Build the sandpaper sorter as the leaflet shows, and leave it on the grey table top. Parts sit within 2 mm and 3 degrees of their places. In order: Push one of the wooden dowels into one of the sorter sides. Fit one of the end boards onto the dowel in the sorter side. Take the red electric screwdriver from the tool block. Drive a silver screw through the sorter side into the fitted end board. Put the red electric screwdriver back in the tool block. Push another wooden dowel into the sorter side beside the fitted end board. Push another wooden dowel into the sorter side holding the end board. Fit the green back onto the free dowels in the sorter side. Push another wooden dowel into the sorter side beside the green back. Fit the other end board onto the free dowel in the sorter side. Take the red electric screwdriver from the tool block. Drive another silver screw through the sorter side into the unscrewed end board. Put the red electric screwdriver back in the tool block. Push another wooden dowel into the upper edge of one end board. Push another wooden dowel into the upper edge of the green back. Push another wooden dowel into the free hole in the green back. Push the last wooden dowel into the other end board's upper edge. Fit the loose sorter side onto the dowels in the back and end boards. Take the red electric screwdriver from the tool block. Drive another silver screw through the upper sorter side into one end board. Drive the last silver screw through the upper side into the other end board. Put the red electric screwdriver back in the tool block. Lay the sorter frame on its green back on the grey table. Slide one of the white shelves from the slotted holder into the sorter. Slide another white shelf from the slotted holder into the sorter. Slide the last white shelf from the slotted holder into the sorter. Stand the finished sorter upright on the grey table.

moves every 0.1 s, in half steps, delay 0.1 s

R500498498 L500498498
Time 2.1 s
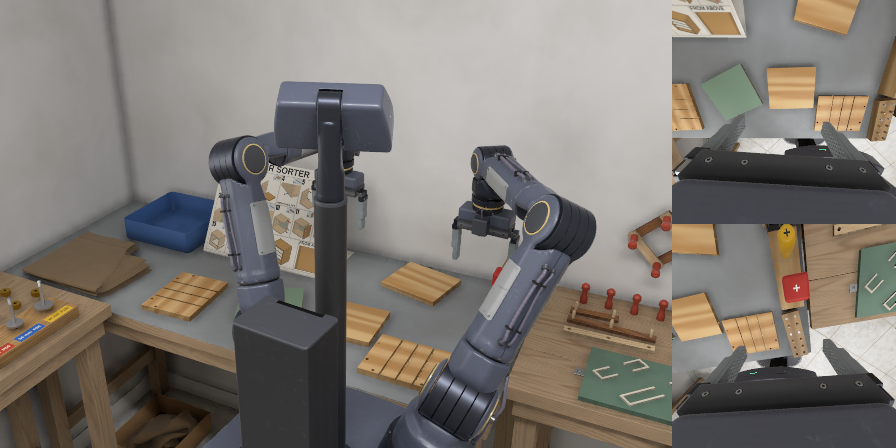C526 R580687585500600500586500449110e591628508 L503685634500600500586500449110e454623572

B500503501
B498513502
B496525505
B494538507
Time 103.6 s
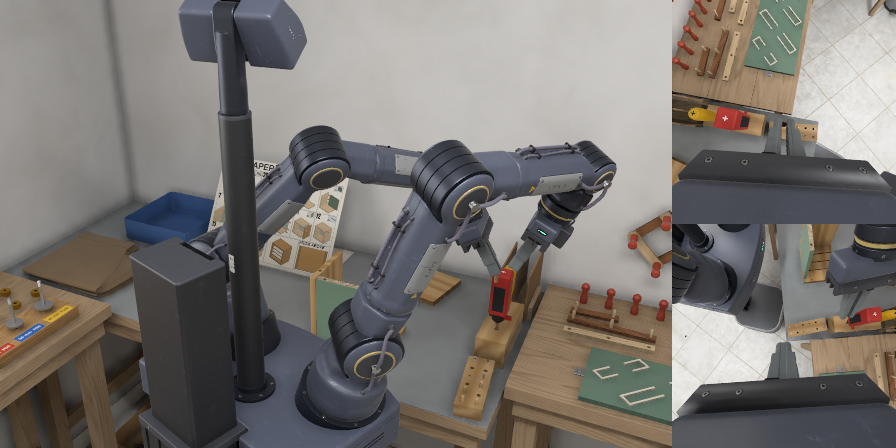C526 R582660534462591519544500590000e541595479 L585685572547587483466500406006e493611544

hold
B500502503
B502510514
B503522531
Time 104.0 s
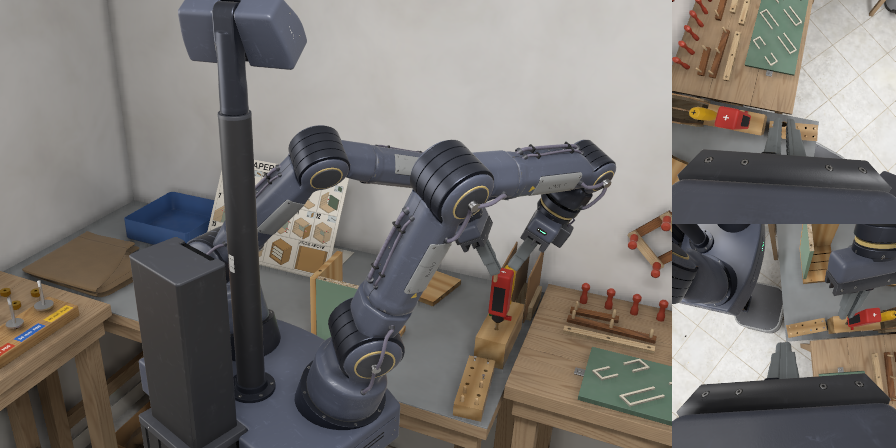C526 R581660538461590518542500591000e540595481 L582685577547587485469500405006e492611546

B505533546
B505541558
B506545563
B505544562
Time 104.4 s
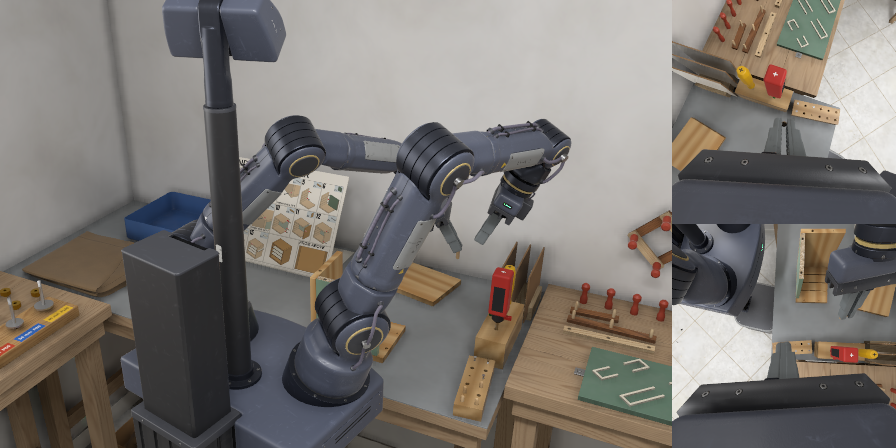C526 R566660569459591511527500596000e535595506 L562685607549587492483500401006e476610562

L499498494500500500500 B505539555
L499498494 B504530543
B503518526
hold
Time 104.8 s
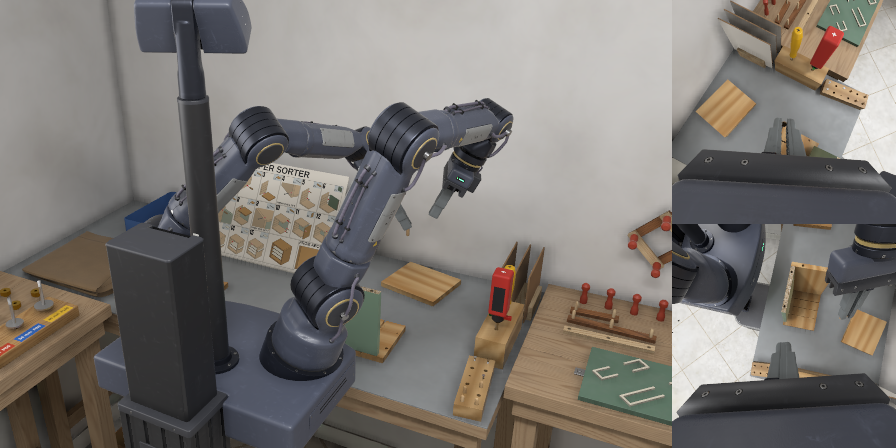C526 R550659591458591506515500599000e528595526 L541685629550587498496500400006e462610573

hold
hold
hold
hold
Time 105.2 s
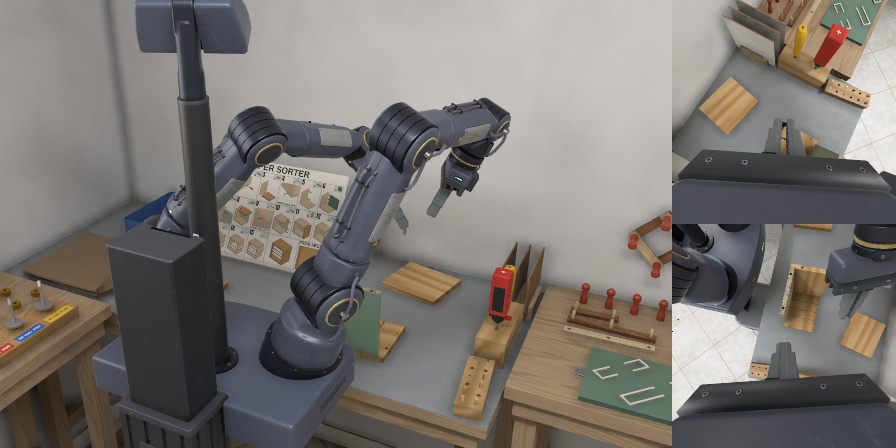C526 R551660591458591506515500599000e528595526 L542685628550587498496500400006e463611573

hold
hold
hold
R486536503500496500500 L465498515
R475574508500490500500 L429498534
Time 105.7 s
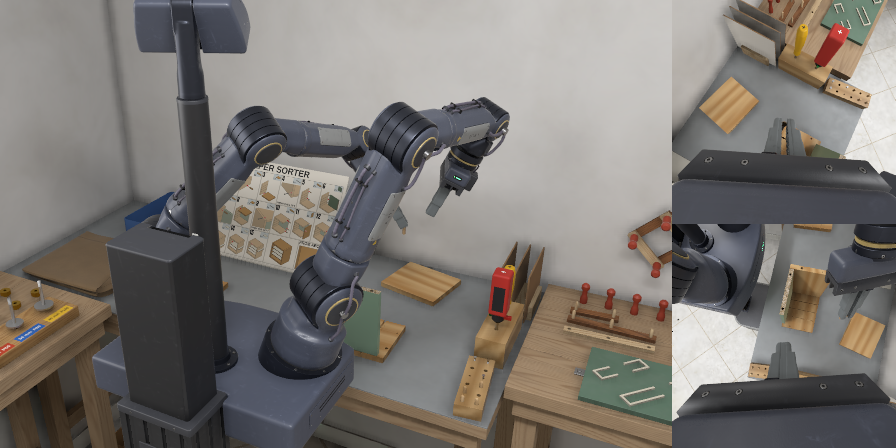C526 R550662591458591506514500599000e528595526 L539685630550587498496500400006e461609574

R467604513498482502500 L400498549
R465616515498478502500 L392498551
R465624513500476502500 L409500544
R465622511500476504500 L436500530
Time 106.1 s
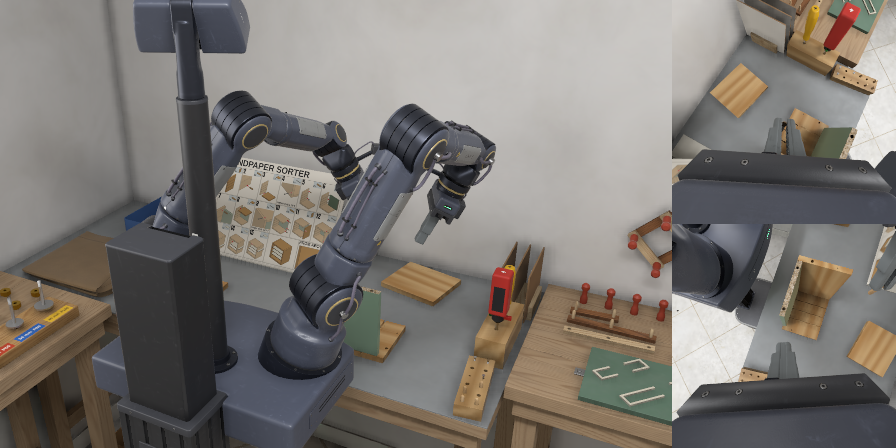C526 R544684594456590499501501600000e537599533 L520685639550586498497500400006e452602580

R465624511500474504500 L465498513
R465624511500474504500 L486498503
R467622511500476504500
R467620511500478504500
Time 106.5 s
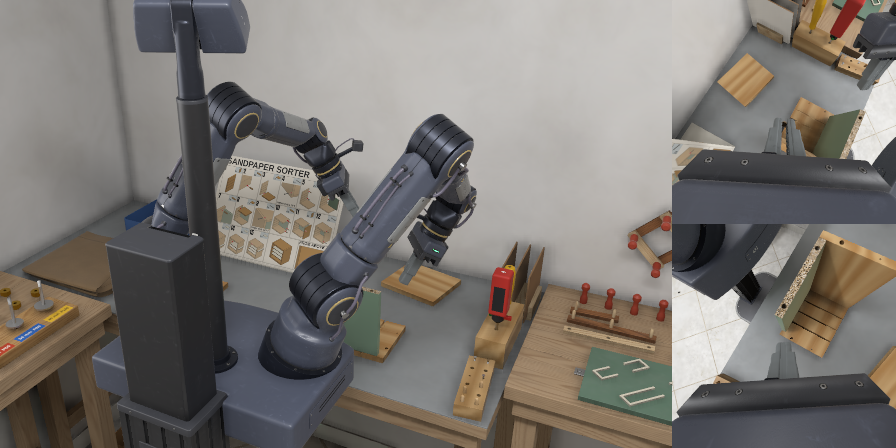C526 R537711597454588490481501598000e551610547 L514685642550587498496500400006e450601581

R471618511500480504500
R475610510502484504500
R484586505
R494556501
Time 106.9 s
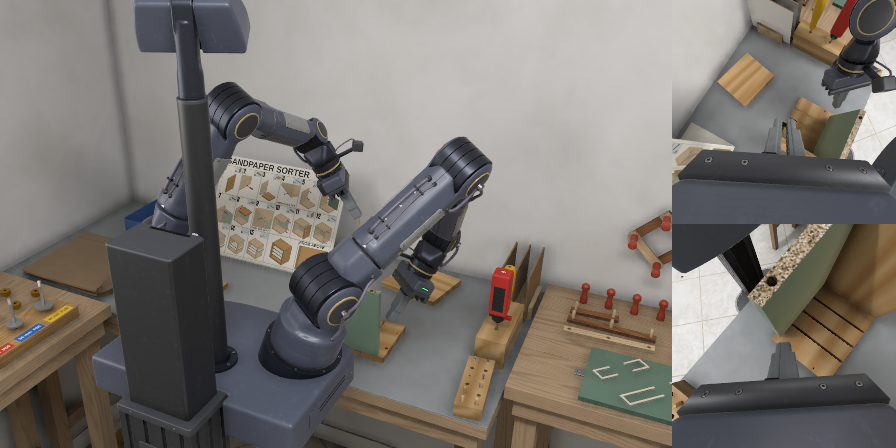C526 R531736599452586484468500595000e561625561 L514685642550587498496500400006e450601581

R498526498500500498500
R498508498
hold
hold
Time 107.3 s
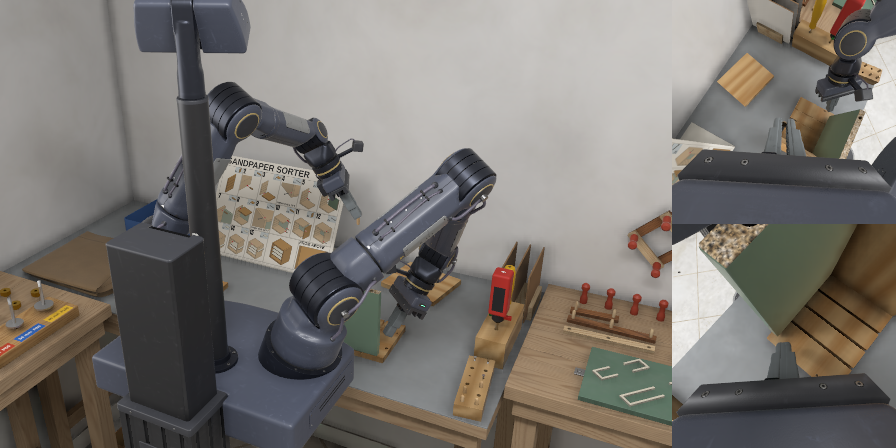C526 R531742599453587484468500595000e562628562 L514685642550587498496500400006e450601581

R513474529
R529446560
R537422577
R537406577
